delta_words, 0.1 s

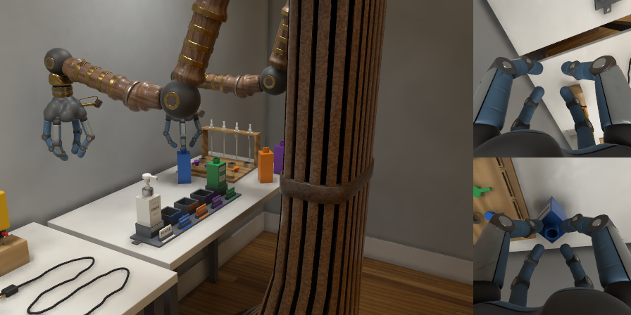R -226 525 1863, 0 100 0, -99 0 -15, 49, tips 0 -35 179, 34 0 179, 0 34 179, -35 0 179. L -528 417 1378, 0 100 0, 99 0 -10, 50, tips 0 35 178, 34 0 179, 0 -35 179, -35 0 179. Base. Camera 698, 0 30 95, 100 0 0

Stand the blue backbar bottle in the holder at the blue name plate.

R down 15 tipaway 0 open 1t500500500i500500500m500500500r499500500 L right 0 open 1t500500500i500500500m500500500r500500500 B500500500
